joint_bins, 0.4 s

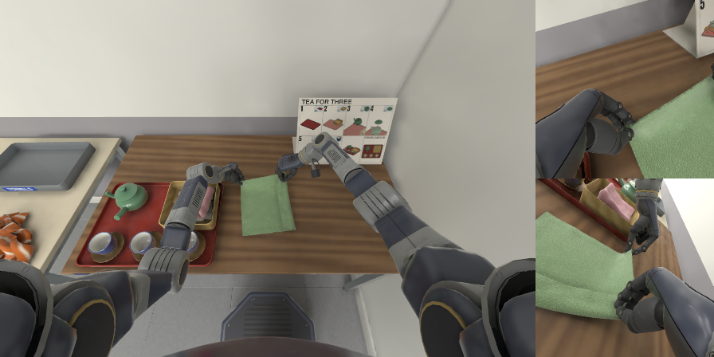R joints 8 56 -50 21 85 -65 -91, 602 -75 68, 1 5 -100, 12 99 5, 0, tips 17 46 122, 24 52 124, 4 56 125, -10 43 56, -22 42 51. L joints 11 28 -17 54 33 -48 2, 600 118 41, -9 -43 -90, -100 0 10, 0, tips 17 -44 123, 25 -56 125, 7 -53 124, -10 -43 56, -22 -42 51. Torso joints 714. Base. Head 0 54. Camera 108 0 765, 58 0 -82, 0 -100 0

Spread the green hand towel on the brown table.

138 124 124 152 121 124 144 0 126 111 136 129 137 131 129 137 132 128 127 130 128 127 132 128 128 128 128 128 128 128 0 128 128 128 128 128 128 128 128 128 128 128 128 128 128 128 128 128 128 128 128 128
